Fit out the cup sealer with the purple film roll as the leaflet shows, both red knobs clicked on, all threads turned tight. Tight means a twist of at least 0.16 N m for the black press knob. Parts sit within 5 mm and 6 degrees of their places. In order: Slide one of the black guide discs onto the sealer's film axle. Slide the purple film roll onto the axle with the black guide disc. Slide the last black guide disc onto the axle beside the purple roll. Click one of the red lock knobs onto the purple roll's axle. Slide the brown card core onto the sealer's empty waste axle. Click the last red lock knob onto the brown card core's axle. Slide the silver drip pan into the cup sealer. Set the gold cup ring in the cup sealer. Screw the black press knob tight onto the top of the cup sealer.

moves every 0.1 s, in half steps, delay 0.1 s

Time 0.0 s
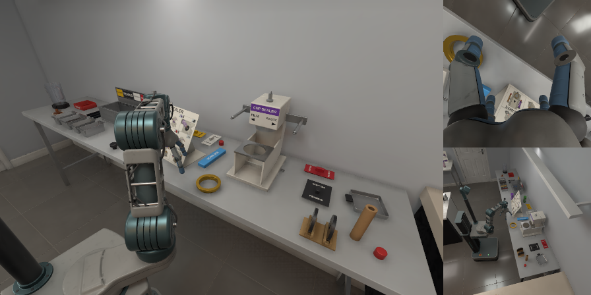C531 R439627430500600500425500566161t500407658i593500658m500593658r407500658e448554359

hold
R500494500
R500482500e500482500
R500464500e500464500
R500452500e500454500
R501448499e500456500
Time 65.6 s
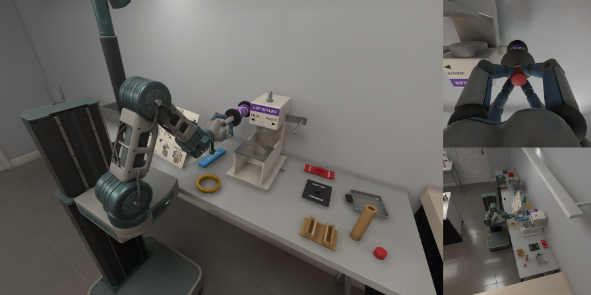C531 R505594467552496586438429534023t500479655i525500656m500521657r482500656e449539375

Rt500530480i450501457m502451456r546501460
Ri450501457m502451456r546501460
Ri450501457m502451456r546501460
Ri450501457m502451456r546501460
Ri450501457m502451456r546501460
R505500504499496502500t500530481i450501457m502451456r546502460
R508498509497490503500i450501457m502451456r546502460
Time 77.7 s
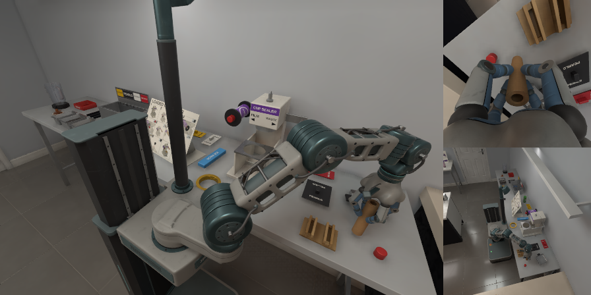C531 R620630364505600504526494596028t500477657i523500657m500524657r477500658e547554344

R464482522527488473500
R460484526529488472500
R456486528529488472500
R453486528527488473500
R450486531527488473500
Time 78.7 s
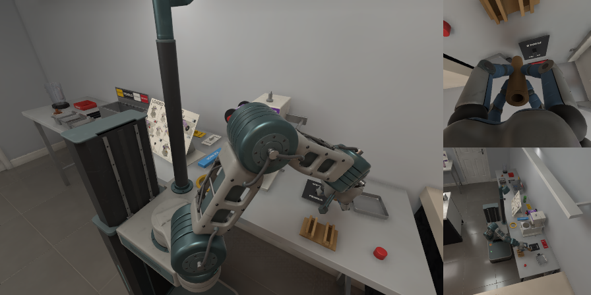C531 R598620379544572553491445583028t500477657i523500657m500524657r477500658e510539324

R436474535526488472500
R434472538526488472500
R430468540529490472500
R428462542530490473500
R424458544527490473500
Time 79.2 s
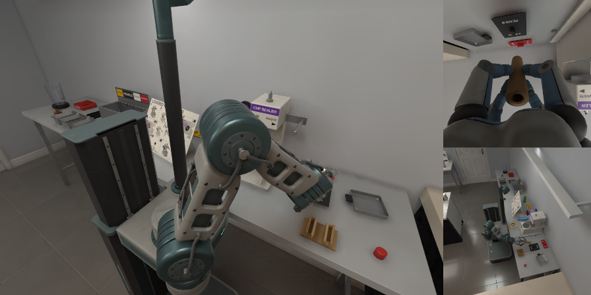C531 R581612390554544572468432565028t500477657i523500657m500524657r477500658e499537320

R423454548527490473500
R424452551527490473500e494512510
R430450556529490475500e496520517
R447458554524492478500e511522525
R476476548514494486500i485499493r516499493
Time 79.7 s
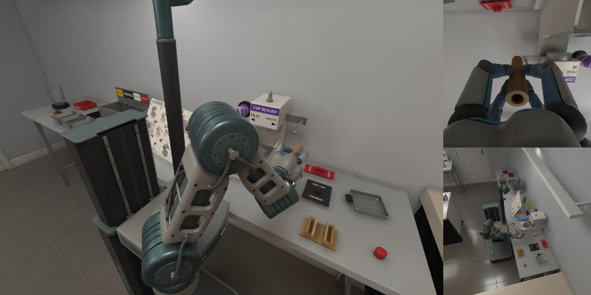C531 R561598403554511584446428544028t500477657i523500657m500524657r477500658e495539322

R499490533509496492500i485499493r516499493
R503496515i485499493r516499493
R502498504i485499493r516499493
Ri485499493r516499493
Ri485499493r516499493
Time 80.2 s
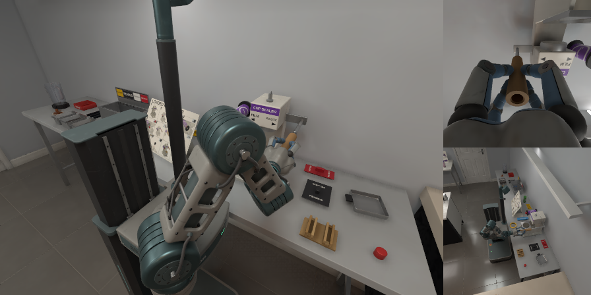C531 R558595411552500585440429537028t500477657i523500657m500524657r477500658e499541326

R500500500i485499493r516499493
Ri485499493r516499493
Ri485499493r516499493
R504498508i485499493r516499493
R510496516501500498500i485498493r516498493
R513496522i485498493r516498493
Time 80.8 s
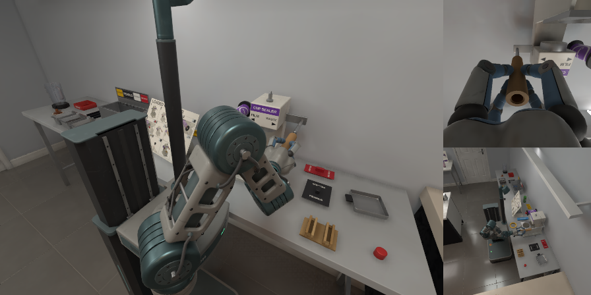C531 R558595411552500585440429537028t500477657i523500657m500524657r477500658e500541327

R513498522i485498493r516498493
R512498520i485498493r516498493
R513500522i485498493r516498493
R517500527i485498493r516498493
R520500532i485498493r516498493
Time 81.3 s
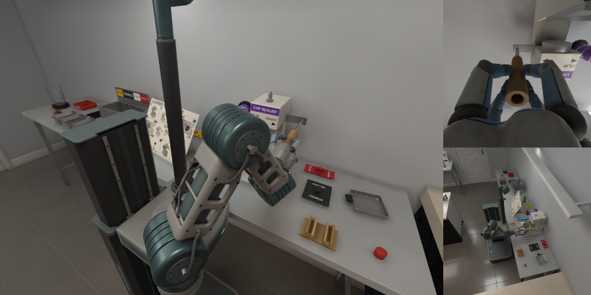C531 R562594417552499586439429536028t500477657i523500657m500524657r477500658e502541330

R523500541i485498493r516498493
R528500547i485498493r516498493
R531500550i485498493r516498492
R531500550i485498493r516498492
R531500550i485498493r516498492
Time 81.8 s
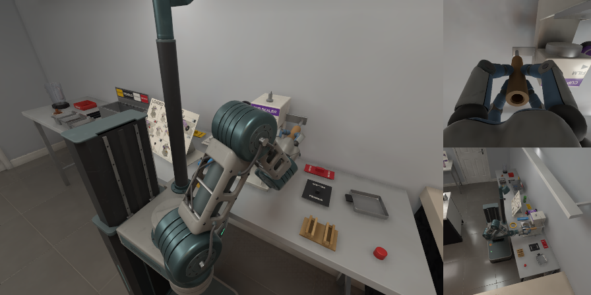C531 R569594428551499586439429536028t500477657i523500657m500524657r477500658e507542337

R530500551i485498493r516498493
R530500551i485498493r516498493
R530500548i485498493r516498493
R530500546i485498493r516498493
R525500542i485498493r516498493
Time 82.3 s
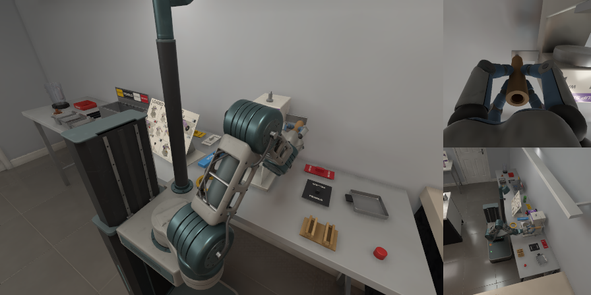C531 R578594443551499586439429536028t500477657i523500657m500524657r477500658e514545348

R520500532i485498493r516498492
R513498522i485498493r516498492
R507500511i485498493r516498492
Ri485498493r516498493
Ri485498493r516498493
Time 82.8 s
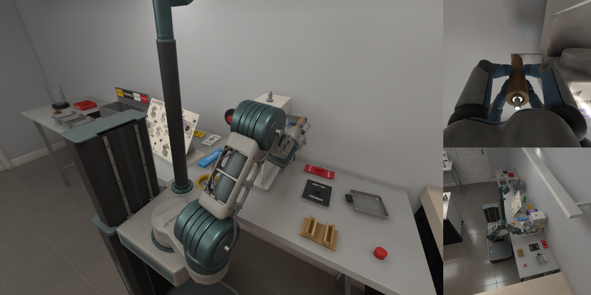C531 R582594450552500586439429536028t500477657i523500657m500524657r477500657e516546352

Ri485498493r516498493
Ri485498493r516498492
Rt500505498i492499497m500493497r508499497
R500500497t500499500i501500500m500501500r501500500
R492500485t500498500i502500500m500502500r498500500
R480500465t500496500i504500500m500504500r496500500
R465498445t500490500i510500500m500510500r489500500
R457498430t500486500i514500499m500514500r485500499
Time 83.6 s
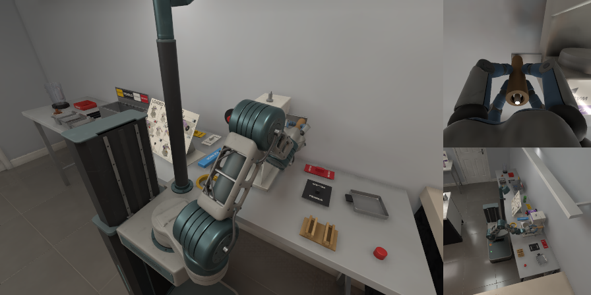C531 R580595446552500585439429537033t500475657i526500658m500527657r474500658e515545349

R456502424497500503500m500510500r489500499
R465506424489500507500i506500500
R485516425480500512500r498500500
R512532427472500515500
R536544426466502519500
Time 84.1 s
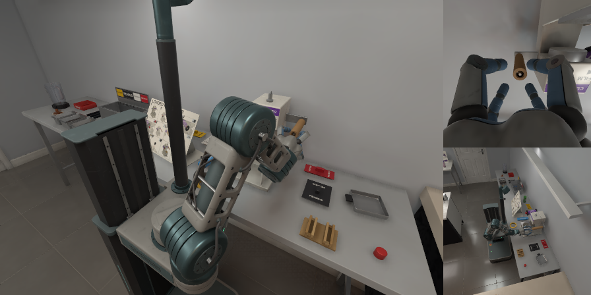C531 R571596427553509585443430543059t500461657i539500657m500539657r461500657e505539335

R550550427466502519500
R558552428466502519500
R563554428465502520500
R565554429465502520500
R565552429465502520500
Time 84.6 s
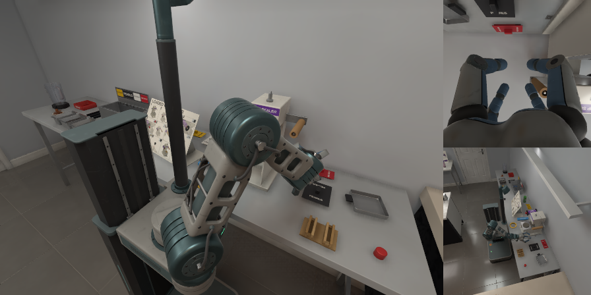C531 R584610407550542576455438564059t500461657i539500658m500539657r461500657e506538328

R568550429465502520500
R568552429466502521500
R566550430466502521500
R565548432468502520500
R563544431468502520500
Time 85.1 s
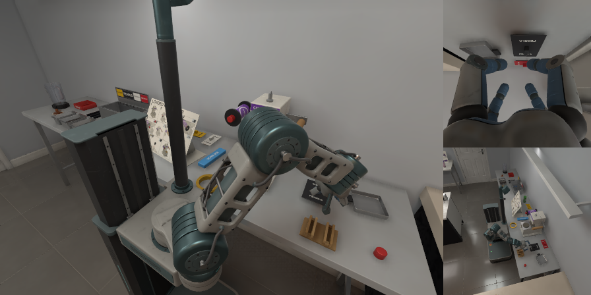C531 R601625388539572558466453581059t500461657i539500658m500539657r461500657e519542327

R561544431466500521500
R559540432466500521500
R557538433466500521500e570546517
R554536433466500521500
R552536432468500523500
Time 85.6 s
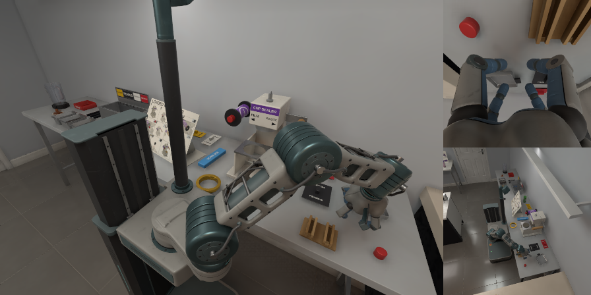C531 R617636369523591533473473593059t500461657i539500658m500539657r461500657e537552331

R548534433468500523500
R545532434466500521500
R537526440470500517500
R529520453478500513500
R516512472486500507500
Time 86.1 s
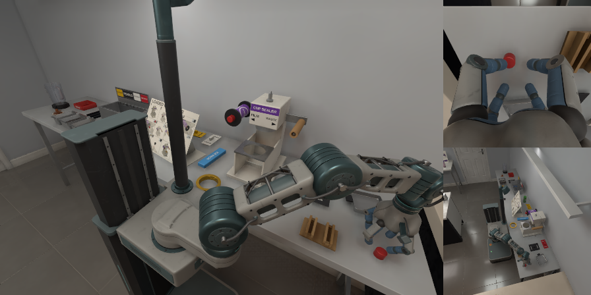C531 R629645350504600506476495597059t500461657i539500658m500539657r461500657e556567337

R506506490493500502500
R503500500
R502500501
hold
R500502500t500505500i495500500m500495500r505500500
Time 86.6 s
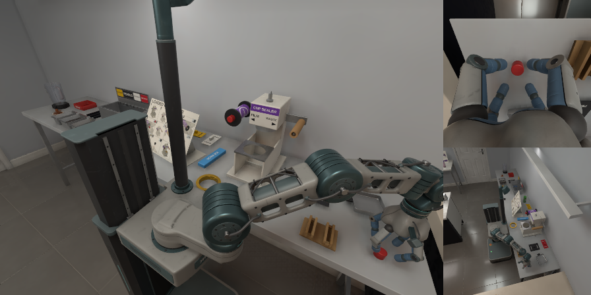C531 R631647346500600500476500597059t500461657i539500658m500539657r461500657e559572340

R499512502
R499526502499500502500t500505500i494500500m500495500
R500532500t500505500i494500500m500495500r505500500
R502530501t500505500i495500500m500495500r505500500
R500530500t500505500i494500500m500495500
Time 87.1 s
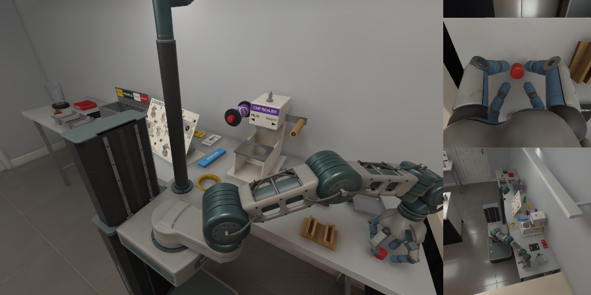C531 R631651346500600500476500597048t500467657i533500658m500533657r466500657e560573341

R499528502t500505500i495500500m500495500r505500500
R500516500t500505500i495500500m500495500r505500500
Rt500505500i494500500m500495500
R498500499t500505500i495500500m500495500r505500500
Rt500505500i494500500m500495500r505500500
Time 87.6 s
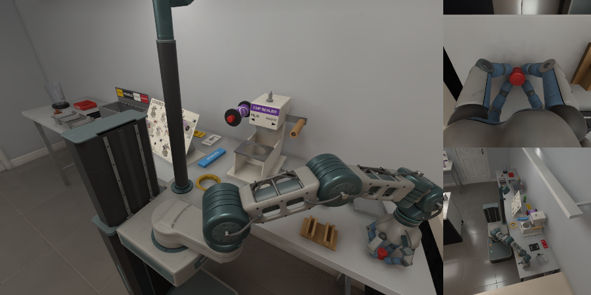C531 R631657346500600500476500597032t500475657i525500658m500526657r473500657e561575341

Rt500499500i499500500m500500499
R500500500t500507497i488500495m500489495r510500496
Rt500521488i468500480m500468481r531500482
Rt500533478i453500462m500453464r546500464
Rt500535475i451500456m500451458r548500458
